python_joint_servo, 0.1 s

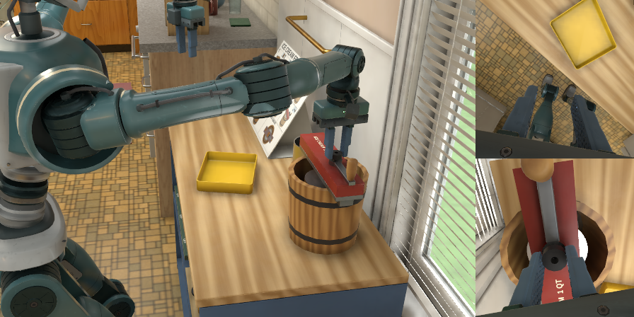R joints 103 27 -111 59 -72 84 -51, 601 -222 250, 0 0 -100, -98 18 0, 26. L joints 138 46 -125 101 -59 88 -124, 440 245 379, 1 0 -100, 20 -98 0, 40. Torso joints 412. Base. Camera -88 -1065 786, 41 79 -46, 89 -46 1
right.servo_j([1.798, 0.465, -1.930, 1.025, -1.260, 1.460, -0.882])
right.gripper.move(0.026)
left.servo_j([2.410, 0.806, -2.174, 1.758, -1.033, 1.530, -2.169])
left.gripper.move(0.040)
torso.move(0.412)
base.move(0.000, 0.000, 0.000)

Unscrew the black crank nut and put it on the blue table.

right.servo_j([1.780, 0.471, -1.891, 1.025, -1.290, 1.478, -1.339])
right.gripper.move(0.000)
left.servo_j([2.411, 0.806, -2.174, 1.759, -1.032, 1.531, -2.168])
